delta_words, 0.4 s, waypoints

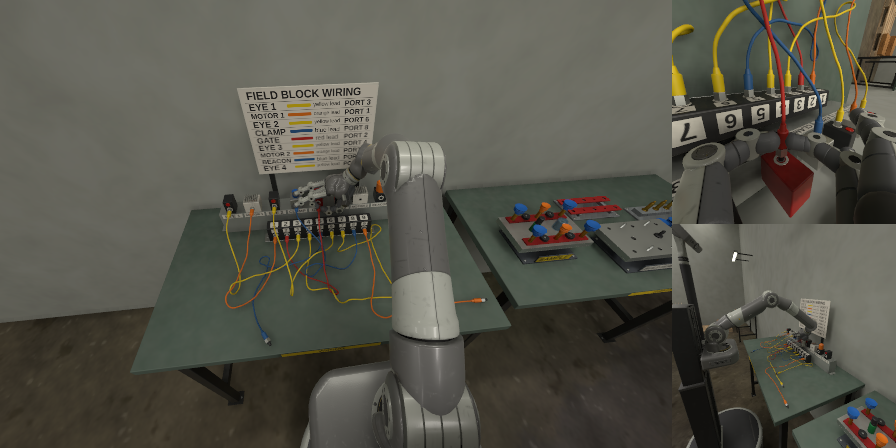R -69 687 718, -65 76 -7, -75 -65 -8, 5, tips 0 -17 157, 30 94 176, 0 12 159, -30 95 177. Base. Head -8 47. Camera 815, 0 73 68, 100 0 0

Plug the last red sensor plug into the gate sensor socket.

R left 2 down 1 away 14 close 5t500513493m500480486r500500500
